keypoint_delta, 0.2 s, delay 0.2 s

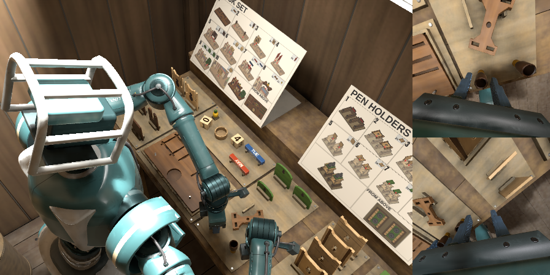R 126 1099 394, 0 100 0, 11 0 -99, 42. L 20 1148 538, 0 100 -1, 11 -1 -99, 42. Base. Camera 1191, 0 80 60, 100 1 0

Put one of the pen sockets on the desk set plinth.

R500500500 L500502500495501540504501461 B500500500
